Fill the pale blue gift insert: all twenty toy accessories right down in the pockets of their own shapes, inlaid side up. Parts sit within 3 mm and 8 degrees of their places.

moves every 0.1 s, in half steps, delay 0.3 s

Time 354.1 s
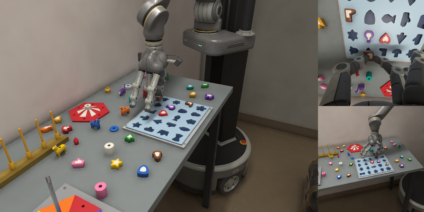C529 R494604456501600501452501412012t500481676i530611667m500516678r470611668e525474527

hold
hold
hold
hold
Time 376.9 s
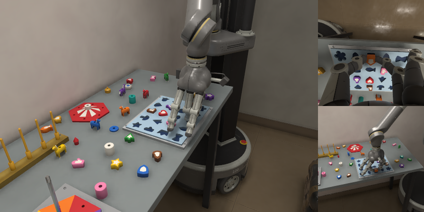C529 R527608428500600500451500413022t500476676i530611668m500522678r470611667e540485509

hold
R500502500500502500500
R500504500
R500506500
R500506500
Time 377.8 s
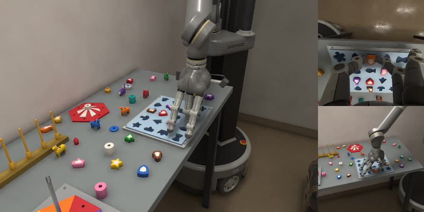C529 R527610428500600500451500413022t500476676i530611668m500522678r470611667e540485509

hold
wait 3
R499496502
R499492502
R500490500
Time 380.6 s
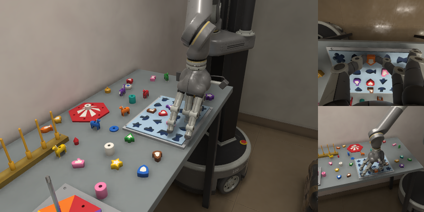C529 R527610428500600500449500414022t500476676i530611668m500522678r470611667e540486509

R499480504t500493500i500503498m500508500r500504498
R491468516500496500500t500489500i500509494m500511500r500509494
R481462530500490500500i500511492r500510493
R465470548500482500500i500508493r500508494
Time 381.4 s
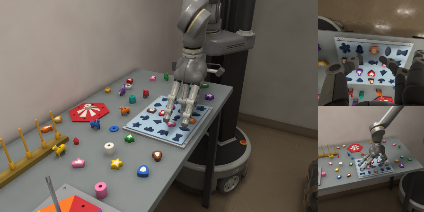C529 R523602434500600500456500410048t500464676i530620661m500535679r470622660e539479516

R435500595502468501500r500505496
R435500595502468501500
R433500595502468501500
R435500595502468501500r500501499
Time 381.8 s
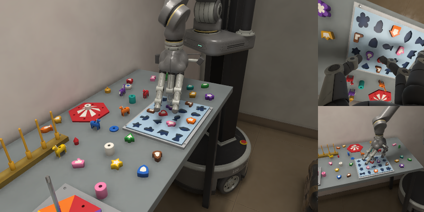C529 R510602454500600499478499402050t500463676i530624657m500535679r470621660e532471528

R435500595501468498500
R435500595501468498500
R433500595502468501500
R436500593502468501500
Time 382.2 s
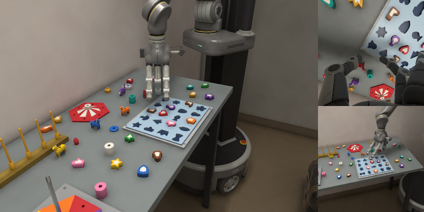C529 R497602472500600500500500400050t500463676i530625657m500535679r470623658e527465541

R436498593502468501500
R435500595502468501500
R436502593500468500500
R446514582500472500500
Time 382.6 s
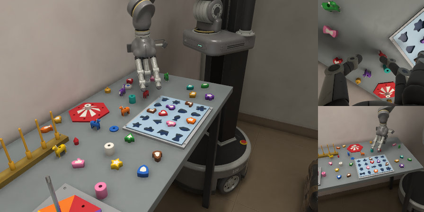C529 R483602493500600500525500403050t500463676i530625657m500535678r470623658e522463553

R454524568502478501500
R468524544502484501500
R479516527502490501500
R491506514
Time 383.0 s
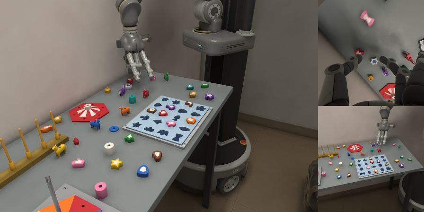C529 R469602514500600499547499412050t500463676i530625657m500535678r470623658e517462563

R499502504
R500500500
hold
hold
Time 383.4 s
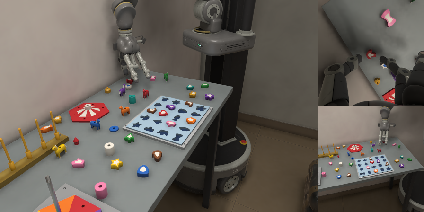C529 R462607523501600500557500418050t500463676i530625657m500535678r470623658e513464565

hold
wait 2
R500512500500498500500t500506500m500494500
R500526500500496500500
R500528500m500494500
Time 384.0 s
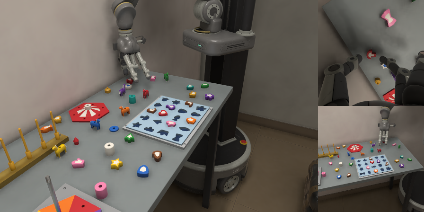C529 R462607523500600500557500418050t500463676i530625657m500535678r470623658e513464565

R500522500t500506500m500494500
R502514501t500506500m500494500
R500508500t500506500m500494500
Rt500506500m500494500
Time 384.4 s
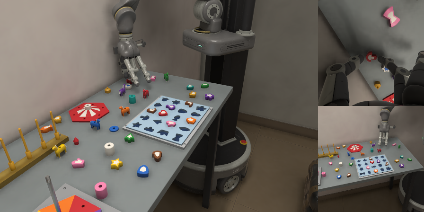C529 R462611523500600501558500418039t500468676i530625657m500530678r470623658e510466563

R501498498499502502500t500502499i500499501m500496498r500501499
R507490490499512502500t500502499i500495504m500494498r500498501
R516482476500522500500i500494505r500496503
R525470460500538500500t500503499i500493506m500495499r500496503
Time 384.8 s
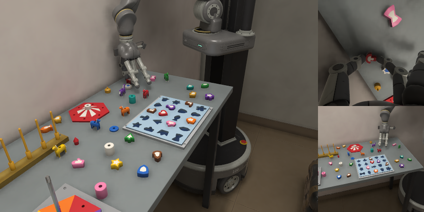C529 R462613523500600501558500419030t500473676i530625657m500525679r470623658e509467563

R531458445500552500500i500492506
R538446430500562500500
R540444422500572500500r500503498
R540464418500576500500i500497502
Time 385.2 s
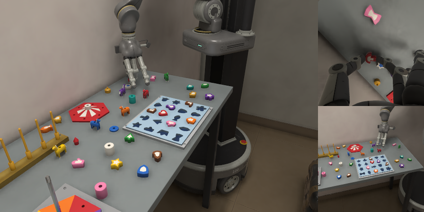C529 R467608516500600500538500407029t500472676i530618662m500525678r470614666e513465560

R536488417499574498500
R531502418499574498500
R528502416500576500500
R526500414500576500500
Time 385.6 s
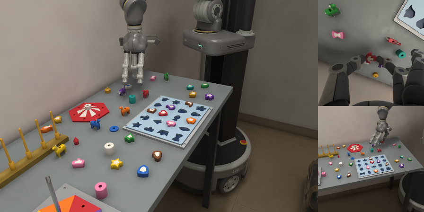C529 R475599499500600500484500401029t500472676i530612667m500525678r470615665e523462553

R524500415500574500500
R518500413498574501500
R516500413498574501500
R512500412500576500500
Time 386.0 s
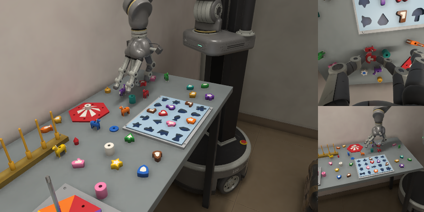C529 R481599480500600501433501426029t500472676i530611667m500525678r470616664e526465542

R508502411500576500500
R506514412498574501500e520544433
R503528413498572501500
R501536421499564502500
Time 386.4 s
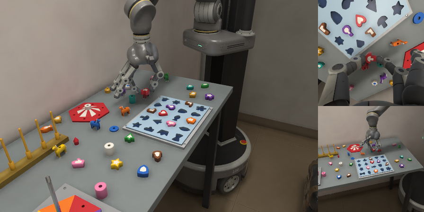C529 R484599463501600501405501468029t500472676i530611667m500525678r470616664e529472529

R498536437499552502500
R499526456498536501500
R498514472498522501500
R497506489498512499500
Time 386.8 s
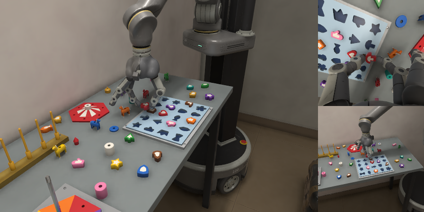C529 R485605442500600501404500526029t500472676i530611667m500525678r470616664e532483513

R499502498
hold
hold
hold
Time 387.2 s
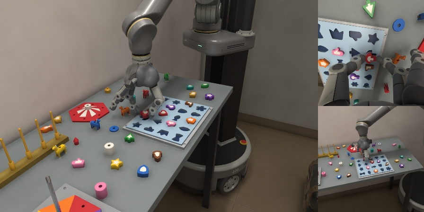C529 R485608437501600501409500541029t500472676i530611667m500525678r470616664e533490508

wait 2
R498502499499502502500
R498506499499506502500
R498506499
R498506499
R500506500
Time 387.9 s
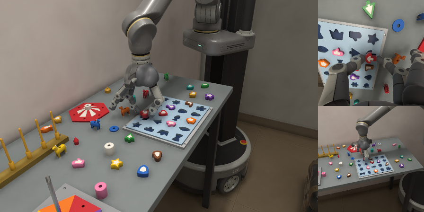C529 R485608437500600500409500541029t500472676i530611667m500525678r470616664e533490508

R502508501
hold
R500502500
hold
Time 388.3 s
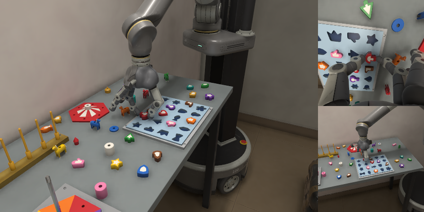C529 R484610437500600500410500543029t500472676i530611667m500525678r470616664e533490507

hold
R500500500t500502499m500498499
R500498500t500501500m500499500
Rt500498500m500502500
R499496498t500497500m500503500
R495488488t500495500m500504500
R491480474500502500500t500494500i500504497m500507500r500502498
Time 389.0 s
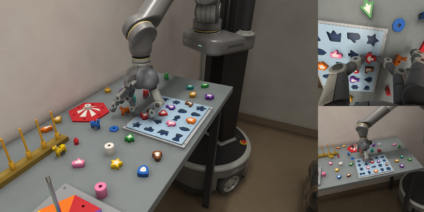C529 R485610437500600500410500543030t500472676i530611667m500525678r470616664e533491507

R486470456500504500500i500508494m500505500r500505496
R483464440500504500500i500510492
R477474432500504500500t500499500i500509493r500508493
R474490427500504500500i500506495
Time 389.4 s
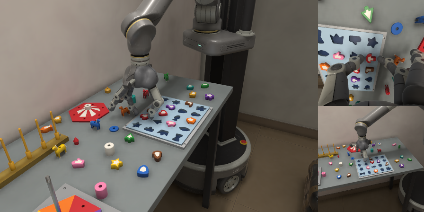C529 R484608434500600500410500544039t500468676i530612667m500530679r470616664e532492506

R477500432500504500500r500504496
R483500440498504499500r500504496
R487506454498504499500i500501499r500505496
R488518469r500503497
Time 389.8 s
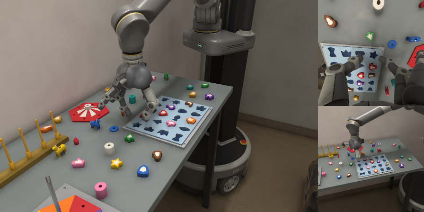C529 R479602420500600500412500547044t500465676i530623658m500533679r470621660e529505500

R493524481r500504496
R497520491r500502498
R499510498r500501499
hold
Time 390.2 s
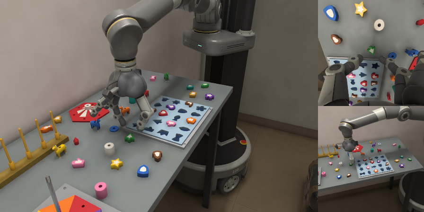C529 R476604409500600501413500549044t500465676i530624657m500533679r470623658e523523495

R500500500
hold
hold
hold
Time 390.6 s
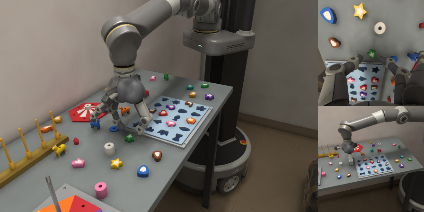C529 R475607408500600500413500549044t500465676i530624657m500533679r470625657e523527494

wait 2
R500512500t500506500m500494500
R500524500500498500500
R498528499t500506500m500494500
R498524499t500506500m500494500
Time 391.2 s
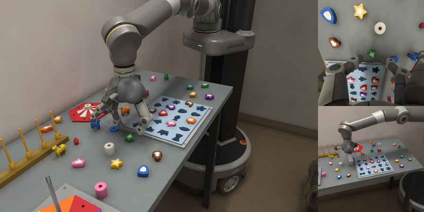C529 R475607408500600500413500549044t500465676i530624657m500533679r470624657e523526494

R500514500t500506500m500494500
R500506500t500506500m500494500
Rt500506500m500493500
R500498500t500502499i500499501m500495498r500499501
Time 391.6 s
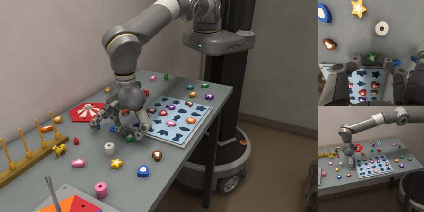C529 R475613408500600500412500548029t500472676i530624657m500525679r470624657e522529494

R500492500t500503498i500495504m500494497r500495505
R501482502500498500500i500494505r500493506
R506468508500490500500i500493506m500495498r500492506
R516458517500478500500t500503499i500494505r500495504
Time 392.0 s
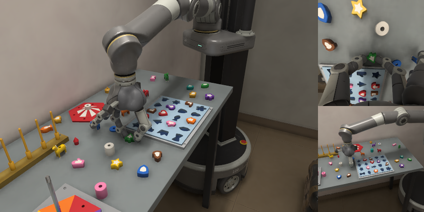C529 R475613408500600500412500548024t500475677i530624657m500522679r470624657e522530494

R527458527500462500500i500493505r500495504
R537464536500450500500i500494504r500495504
R542478546500438500500r500497502
R547492552502430501500
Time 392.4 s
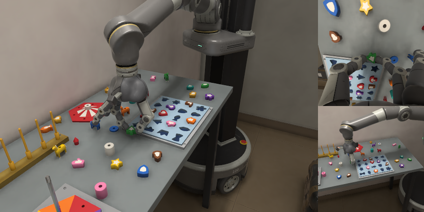C529 R477607410500600500409500541024t500475676i530617663m500522678r470616664e524521495

R551502553502428501500
R549506551502430501500i500499501r500498501
R543518544502438499500
R535528536501450498500
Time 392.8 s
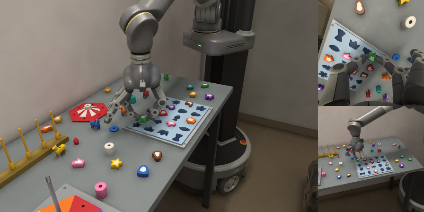C529 R486602419500600499400500496024t500475676i530612667m500522678r470612667e530500502

R523528526501464498500
R514516517500478500500
R508508509502490501500
R503502503
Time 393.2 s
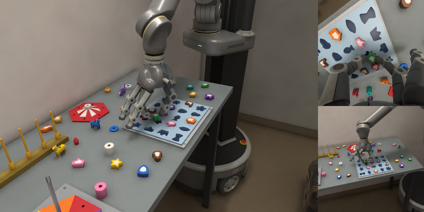C529 R496606429500600500413500450024t500475676i530611668m500522678r470610668e532490508

hold
hold
hold
hold
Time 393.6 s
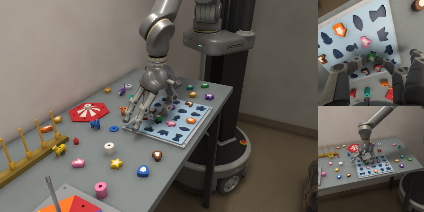C529 R498608431500600500419500441024t500475676i530611668m500522678r470610668e532489509

hold
R498502499
R496504499
R498506499
R500506500
R500508500
R500508500
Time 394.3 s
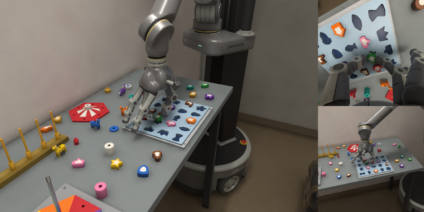C529 R497609431500600500419500442024t500475676i530611668m500522678r470610668e531489509

hold
hold
hold
Rt500502500m500498500
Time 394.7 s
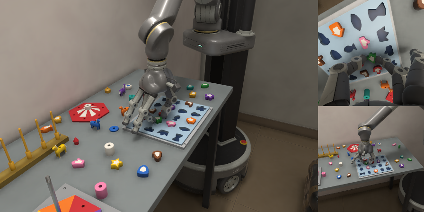C529 R497610431500600500419500442024t500475676i530611668m500522678r470610668e531490508

R500498500t500499500m500499500
Rt500498500m500501500
R500496500t500497500m500503500
R500488500t500496500m500504500
R498480501500498500500t500492500i500504497m500509500r500504497
R482468503500492500500i500509494m500509500r500509494
R463458503499486502500i500511492r500511492
R439448507499476504500i500509493r500509493
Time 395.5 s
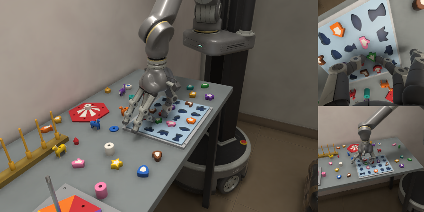C529 R497610431500600500419500442028t500472676i530611668m500524678r470610668e531490509

R420440509498468506500i500505496r500506495
R403436510498460508500t500499500i500503497
R390440510500456508500r500502498
R386458511501454509500i500503497
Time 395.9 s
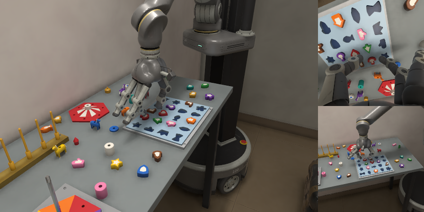C529 R489600432498600500426498433045t500465676i530621660m500533679r470621661e529487512

R384478511501454511500
R384492511501454511500r500503497
R386498511503454511500
R386502511503454511500
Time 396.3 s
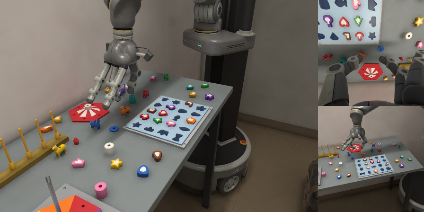C529 R469588433493600497448494415046t500465676i530621660m500534679r470623658e520488516

R386502509503454511500
R386500511504454514500
R388500510504454514500
R401502508505462512500r500504496
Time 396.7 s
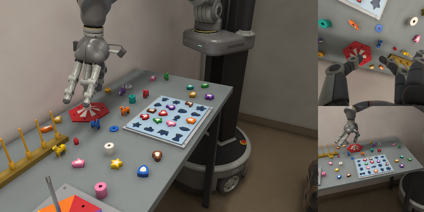C529 R441587436486599495486493401046t500465676i530622659m500534679r470622660e508497517

R420506507503470509500
R443526503504478507500
R464548502503484505500r500503497
R481564500
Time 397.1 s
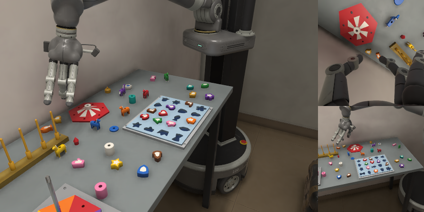C529 R419587438481598493516497401046t500465676i530622659m500534679r470622660e497514516

R489562501
R493558504
R493546504r500503497
R492530506
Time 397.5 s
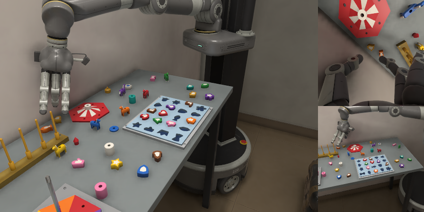C529 R409594438478597493531500405046t500465676i530622659m500534679r470621660e493528514

R494520506
R494514506r500503497
R494508505
Rt500498500r500503497
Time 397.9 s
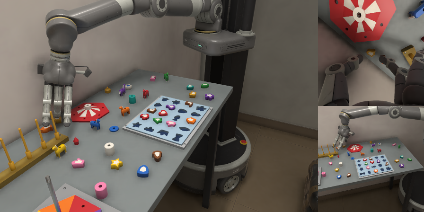C529 R409605438476597494531501405045t500465676i530622659m500534679r470620661e493531514

Rr500503497
Rr500503497
Rr500503497
Rr500503497
Rt500498499r500504496
hold
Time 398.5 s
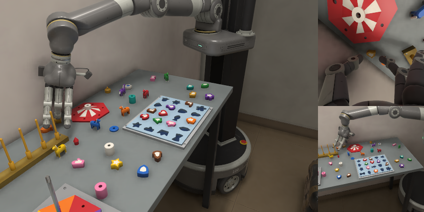C529 R409606438476597494530502405045t500465676i530622659m500534679r470617664e493531514

Rr500506495
Rt500497500
R492502506496496499500t500498500i500503498m500498499r500509492
R490502505494494505500t500499501i500504496m500499500r500509492
R490502505493490510500i500502498m500499500
R490504505490488512500r500505496
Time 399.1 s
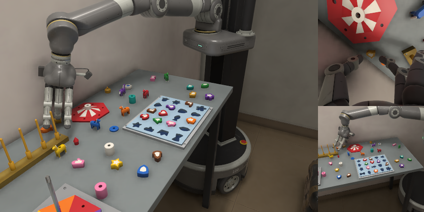C529 R409607438476597494531502405045t500465675i530622659m500534679r470617663e493531514

R490504505489488509500r500504496
Rr500502498
hold
hold
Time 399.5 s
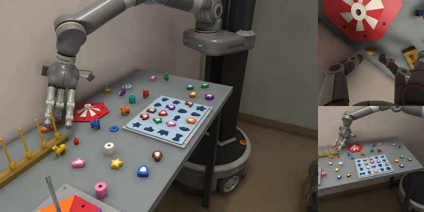C529 R408607438468594490534501406044t500465676i530625657m500532678r470623659e495519516

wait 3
R489516507497494497500t500505500m500495500
R489528507
R491534508497494495500t500505500m500494500
R493530508t500505500m500494500
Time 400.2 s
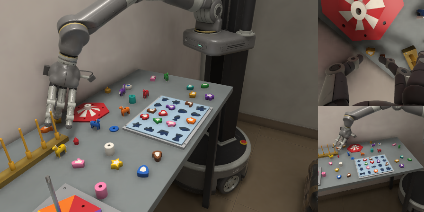C529 R408606438466593488535501406044t500465676i530625657m500532678r470625657e495515517

R493520508t500505500m500495500
R492512506t500505500m500494500
Rt500501500m500499500
R496504507t500502499i500497503m500495498r500497503
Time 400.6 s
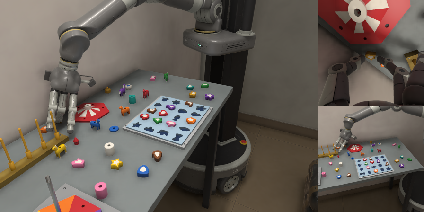C529 R408612438466593487537501407031t500472676i530625657m500526678r470625657e494518517

R505496518497500497500i500493506m500494498r500493506
R518486537497506497500
R537470557497512497500
R553456573499516498500t500502500i500495504m500496499r500495504
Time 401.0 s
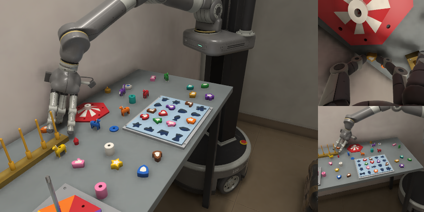C529 R407612438466593487537500407025t500476676i530625657m500524679r470625657e494518517

R567446583499520498500t500502500i500495504r500495504
R572444587501522498500t500501501i500507494m500500501r500507494
R550464557501516498500t500504500m500498501
Rm500497501
